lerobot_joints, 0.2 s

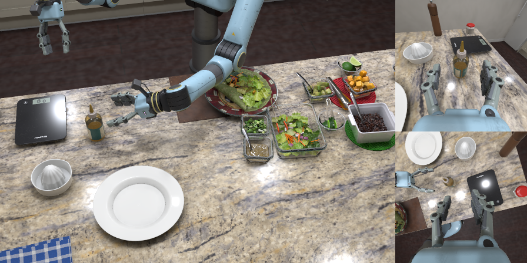R joints 64 -7 71 16 -110 166, 672 -109 1203, 35 34 -87, 50 -86 -13, 46. L joints 36 3 70 64 -70 116, 664 77 1034, 46 -82 -35, -87 -49 2, 85. Torso joints 525. Camera 1458 943 2192, -56 -38 -74, -56 83 0
{"right_j1.pos": 64.5, "right_j2.pos": -6.6, "right_j3.pos": 70.8, "right_j4.pos": 15.6, "right_j5.pos": -110.2, "right_j6.pos": 165.8, "right_grip.pos": 44, "left_j1.pos": 35.7, "left_j2.pos": 2.8, "left_j3.pos": 70.0, "left_j4.pos": 63.8, "left_j5.pos": -70.1, "left_j6.pos": 116.1, "left_grip.pos": 81, "t1.pos": 524.5}

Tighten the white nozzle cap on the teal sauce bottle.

{"done": true}
